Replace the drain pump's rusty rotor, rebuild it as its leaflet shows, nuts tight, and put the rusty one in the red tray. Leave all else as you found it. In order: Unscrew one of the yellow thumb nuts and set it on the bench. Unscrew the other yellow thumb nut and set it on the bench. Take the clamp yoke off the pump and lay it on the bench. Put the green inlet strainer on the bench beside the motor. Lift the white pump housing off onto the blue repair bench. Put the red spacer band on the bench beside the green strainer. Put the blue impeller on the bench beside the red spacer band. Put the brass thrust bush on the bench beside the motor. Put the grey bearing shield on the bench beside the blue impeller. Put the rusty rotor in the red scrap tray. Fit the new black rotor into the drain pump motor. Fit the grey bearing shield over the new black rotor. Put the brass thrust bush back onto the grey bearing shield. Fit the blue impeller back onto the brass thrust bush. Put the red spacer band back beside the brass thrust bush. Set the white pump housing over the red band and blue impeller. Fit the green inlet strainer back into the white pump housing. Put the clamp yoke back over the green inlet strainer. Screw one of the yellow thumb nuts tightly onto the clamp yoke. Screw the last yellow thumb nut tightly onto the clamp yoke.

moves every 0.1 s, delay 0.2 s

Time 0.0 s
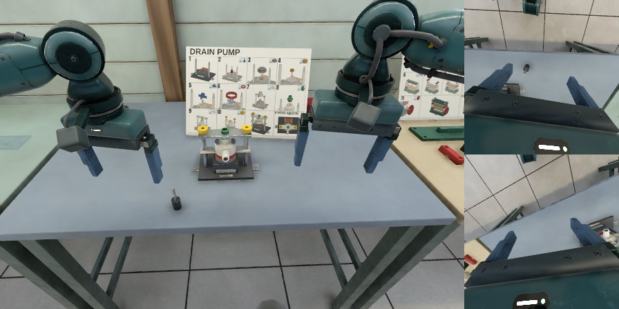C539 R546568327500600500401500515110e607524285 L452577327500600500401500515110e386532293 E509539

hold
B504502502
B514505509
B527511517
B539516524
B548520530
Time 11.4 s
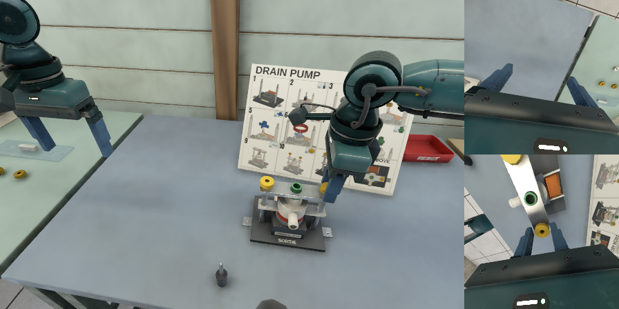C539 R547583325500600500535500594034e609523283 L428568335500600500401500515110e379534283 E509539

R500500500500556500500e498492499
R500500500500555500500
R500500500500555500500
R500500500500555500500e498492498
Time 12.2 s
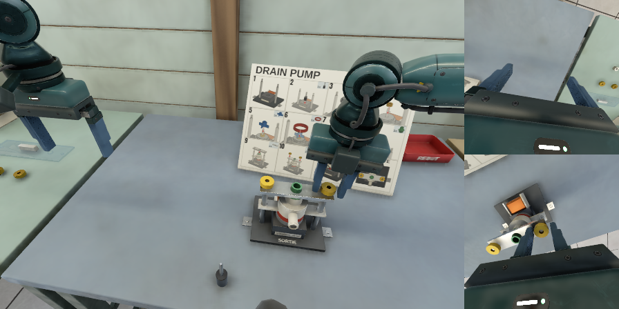C539 R547583325500600500590500456034e607516282 L428568335500600500401500515110e379534283 E509539

R500500500500555500500
R500500500500555501500
R500500500500555501500e496489498
R500499500499549500466
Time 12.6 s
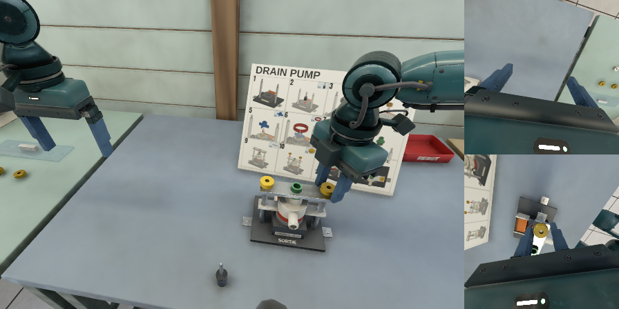C539 R547583325500600501528500404034e605513281 L428568335500600500401500515110e379534283 E509539

R500499500500510500500
R500500500500468500500
R500500499500448500500
R500500499500444500500
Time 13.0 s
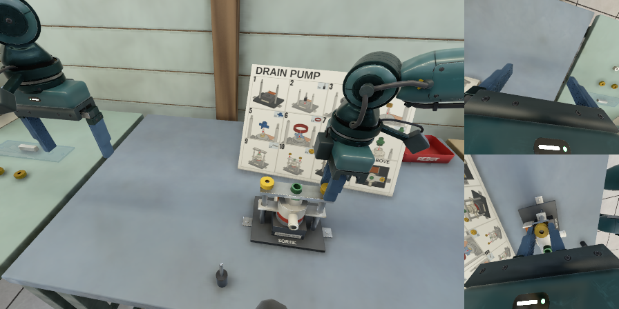C539 R547583325500600500491500400027e604510281 L428569335500600500401500515110e379534283 E509539

R500500499500443500500
R500500499500444500500e502507501
R500500499500445500500
R500500499500445500500
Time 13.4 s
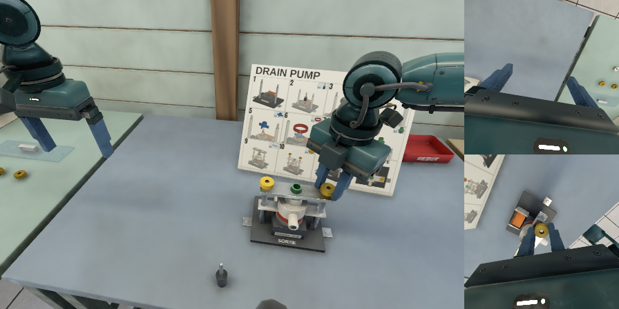C539 R547583325500600500568500427027e606515282 L428569335500600500401500515110e379534283 E509539

R500500499500445500500
R500500499501444500500e502506501
R500500499501443500500
R500500499500444500500
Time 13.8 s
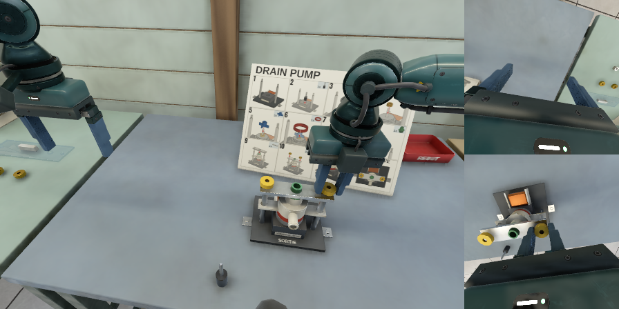C539 R547583325500600500600500500027e607518282 L428568335500600500401500515110e379534283 E509539

R500500499500444500500
R500500499500445500500
R500500499500444500500e501505501
R500500499500444500500
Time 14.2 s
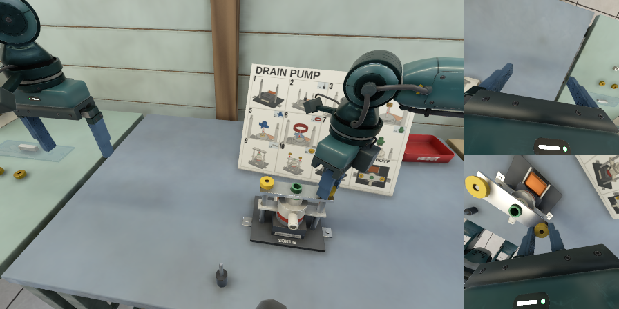C539 R547583325500600500567500574027e608521283 L428569335500600500401500515110e379534283 E509539

R500500499500445500500
R500500499500444500500
R500500499500445500500e501504500
R500500499501445500500
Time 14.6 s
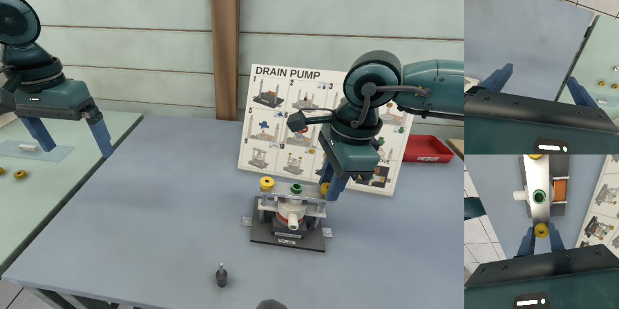C539 R547583325500600500490500599027e609524283 L428569335500600500401500515110e379534283 E509539

R500500499501444500500
R500500499500444500500
R500500499500444500500e502505500
R500500499500444501500
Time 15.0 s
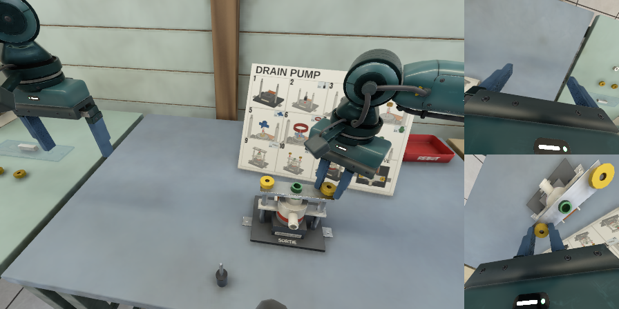C539 R547583325500600500419500559027e609526283 L428568335500600500401500515110e379534283 E509539

R500500499500445501500
R499500499500444501500e501503500
R499500499500445501500
R499500499500448501500
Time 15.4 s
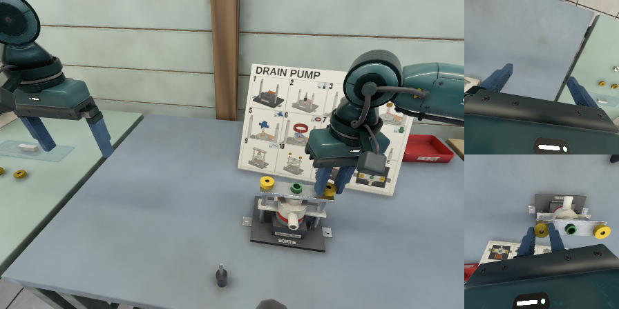C539 R547583325500600500402500480027e609529284 L428569335500600500401500515110e379534283 E509539

R500500499500467501500
R500500499500488501500
hold
hold
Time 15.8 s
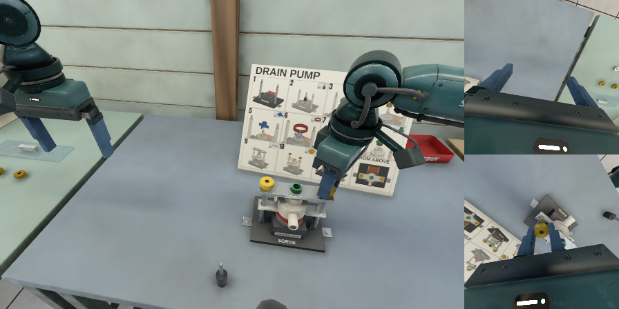C539 R547583325500600500431500428027e610530284 L428569335500600500401500515110e379534283 E509539

R499500499500523500510
R499500499500547500507e500495499
R500500499499556501500
R500500500499556501500
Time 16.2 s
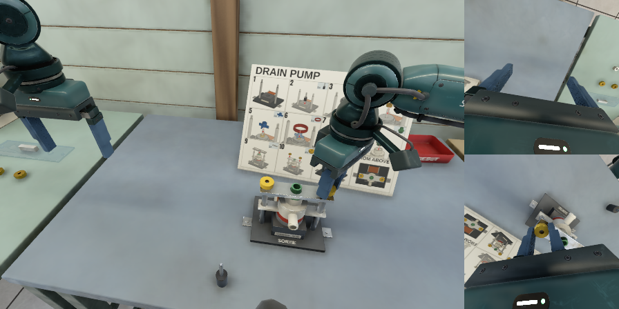C539 R547583325500600500417500445031e609530284 L428569335500600500401500515110e379534283 E509539

R500500501500556500500e498494500
R500500500500555500500
R500500500500556500500
R500500500500555500500e499493499
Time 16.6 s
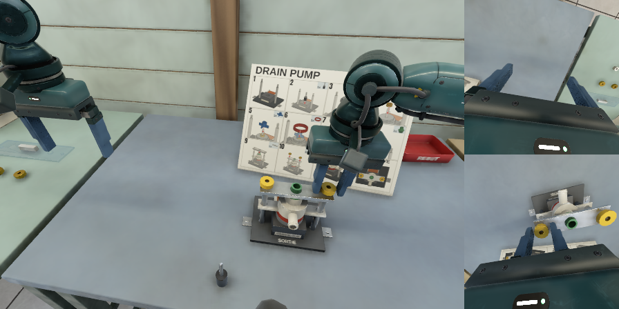C539 R547583325500600500403500526034e609528284 L428568335500600500401500515110e379534283 E509539

R500500500500556500500
R500500500500555500500
R500500500499555500500
R500500500499555500500e499493499
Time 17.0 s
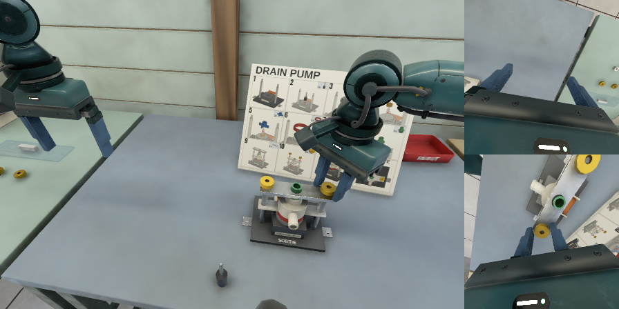C539 R547583325500600500455500589034e609525283 L428568335500600500401500515110e379534283 E509539

R500500500500556500500
R500500500500555500500
R500500500500555500500e499492498
R500500500500555500500
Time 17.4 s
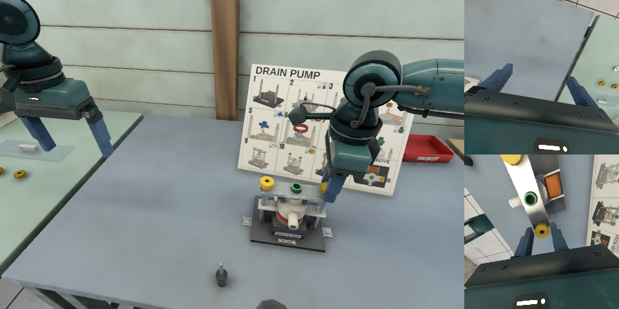C539 R547583325500600500535500594034e609523283 L428568335500600500401500515110e379534283 E509539

R500499500500555500500
R500500500500556500500
R500500500500556500500e497491499
R500500500500555500500
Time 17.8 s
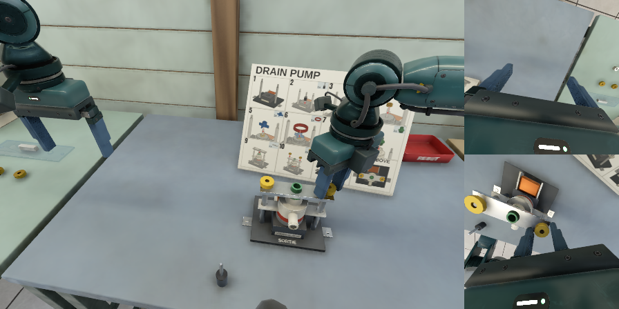C539 R547583325500600500593500537034e608520283 L428568335500600500401500515110e379534283 E509539

R500500500500555500500
R500500500500555500500
R500500500500555500500e496491499
R500500500499556500500
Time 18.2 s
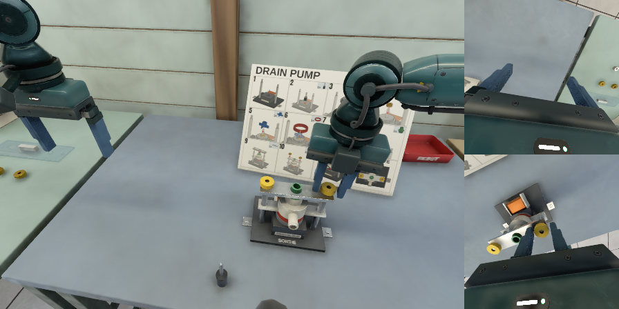C539 R547583325500600500590500456034e607517282 L428568335500600500401500515110e379534283 E509539

R500499500500555500500
R501500500500556500500e496489498
R500500500500556500500
R500500500500548500466
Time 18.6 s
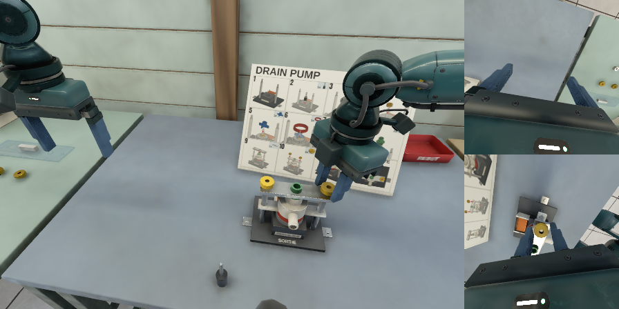C539 R547583325500600500528500404034e606513281 L428568335500600500401500515110e379534283 E509539

R500500500500509500500
R500500500500467500500
R499500499500448500500
R499500499500445500500e503508501
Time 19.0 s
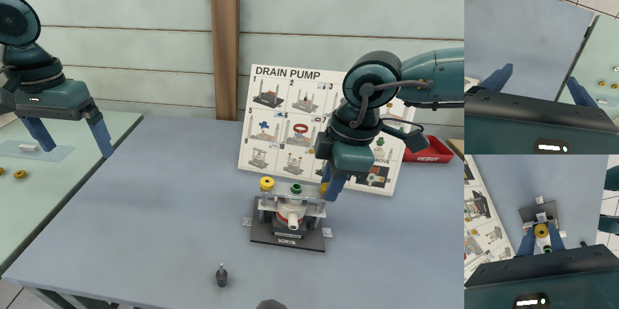C539 R547583325500600500491501400027e604510281 L428569335500600500401500515110e379534283 E509539

R499500499500444500500
R499500499500443500500
R500500499500444500500
R500500499500445500500
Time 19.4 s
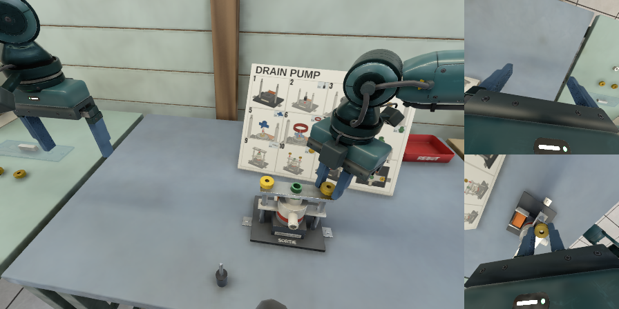C539 R547583325500600501568500427026e606514281 L428568335500600500401500515110e379534283 E509539

R500500499500445500500e502506501
R500500499500445500500
R500500499500444500500
R500500499500444500500
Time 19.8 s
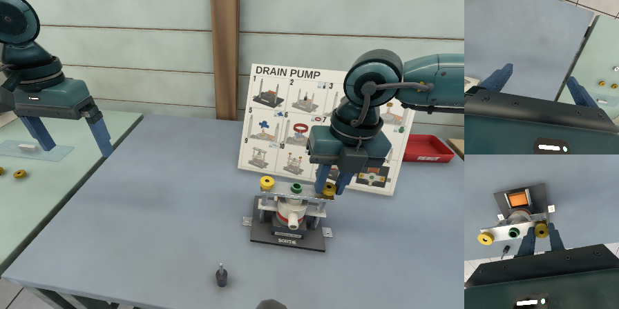C539 R547583325500600500600500500026e607518282 L428568335500600500401500515110e379534283 E509539

R500500499500444500500
R500500499500444500500e501505501
R500500499500444500500
R500500499500444500500
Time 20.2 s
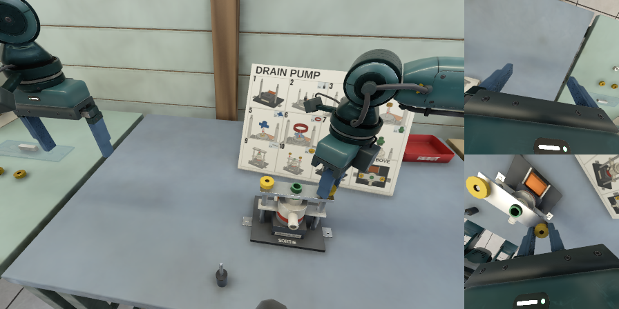C539 R547583325500600500567500574026e608522283 L428568335500600500401500515110e379534283 E509539

R500500499500444500500
R500500499500444500500e502505500
R500500499501445500500
R500500499501445500500
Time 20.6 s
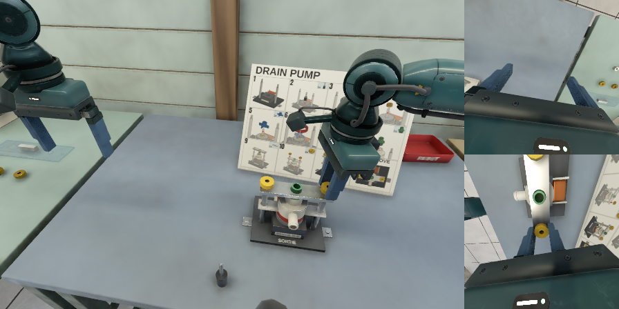C539 R547583325500600500489500599026e609524283 L428569335500600500401500515110e379534283 E509539

R500500499500445500500
R500500499500445500500e501503500
R500500500500444500500
R500500500500444500500
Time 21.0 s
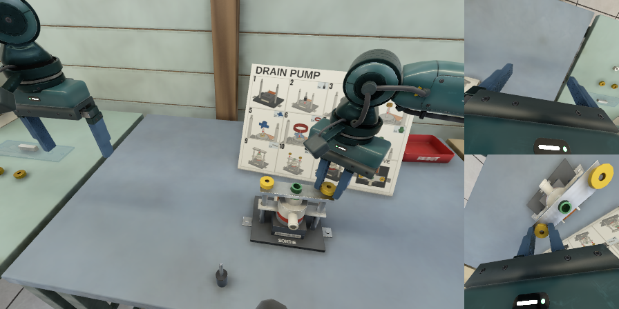C539 R547583325500600500420500559026e609527284 L428569335500600500401500515110e379534283 E509539

R500500500500444501500
R500500500500444501500e501504500
R499500500501444501500
R499500500500449501500
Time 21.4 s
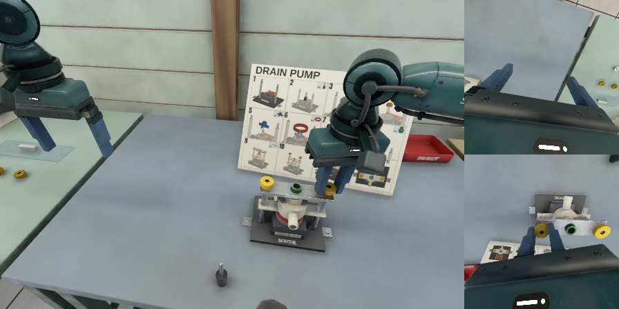C539 R547583325500600500402500480026e609529284 L428568335500600500401500515110e379534283 E509539

R499500500500467501500
hold
R499500499500498500500
hold
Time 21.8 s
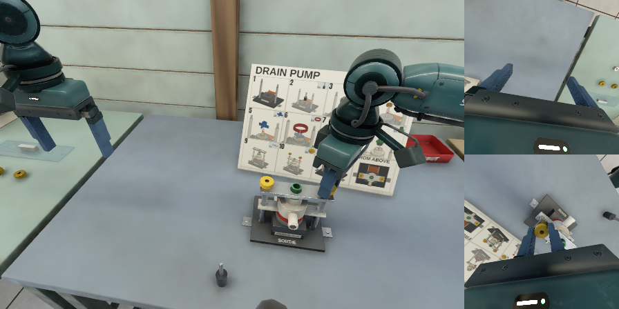C539 R547583325500600500431500428026e610530284 L428568335500600500401500515110e379534283 E509539

R499500499500504501510
R499500499500524501508
R500500500500544500500e500495499
R500500501499554500500
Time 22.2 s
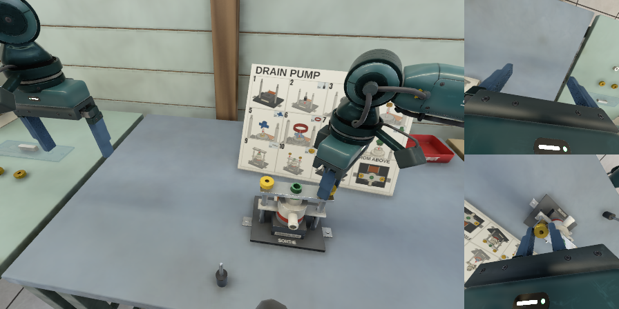C539 R547583325500600500427500432034e610530284 L428568335500600500401500515110e379534283 E509539

R500500500499556500500
R501500500500556500500e499493499
R500500500500555500500
R500500500500555500500
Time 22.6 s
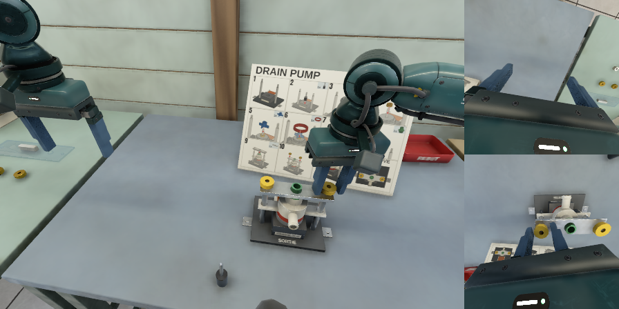C539 R547583325500600500400500505034e609529284 L428568335500600500401500515110e379534283 E509539

R500500500500555500500
R500500500500555500500e499493499
R500500500500556500500
R500500500500555500500
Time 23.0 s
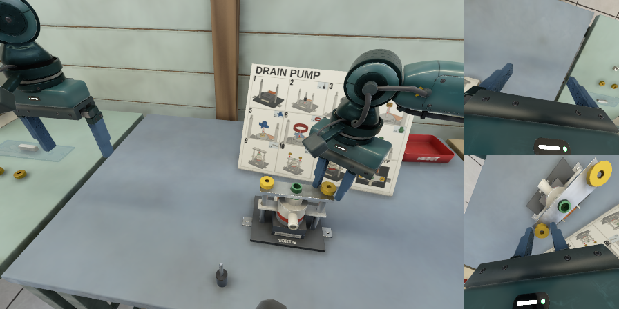C539 R547583325500600500437500578034e609527284 L428568335500600500401500515110e379534283 E509539

R500500500500556500500e499494499
R500500500500555500500
R500500500500555500500
R500500500500556500500e499492498
